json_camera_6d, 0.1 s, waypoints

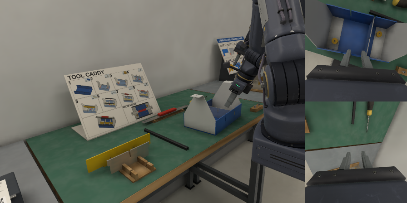R 474 -200 1154, -15 70 70, -76 -53 37, 31. L 334 6 912, -28 79 54, 58 -30 75, 30. Base. Camera 1253, -6 -95 -30
{"right": {"position": [0.474, -0.200, 1.154], "rotation": [-0.630, 0.475, -0.615, -0.761, -0.534, 0.368], "gripper": 0.031}, "left": {"position": [0.334, 0.006, 0.912], "rotation": [-0.764, -0.525, 0.376, 0.581, -0.305, 0.755], "gripper": 0.030}, "base": [0.000, 0.000, 0.000]}

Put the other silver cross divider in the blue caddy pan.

{"right": {"position": [0.474, -0.200, 1.154], "rotation": [-0.630, 0.476, -0.614, -0.761, -0.534, 0.367], "gripper": 0.031}, "left": {"position": [0.326, 0.016, 0.879], "rotation": [-0.818, -0.480, 0.316, 0.498, -0.319, 0.806], "gripper": 0.030}, "base": [0.000, 0.000, -0.001]}
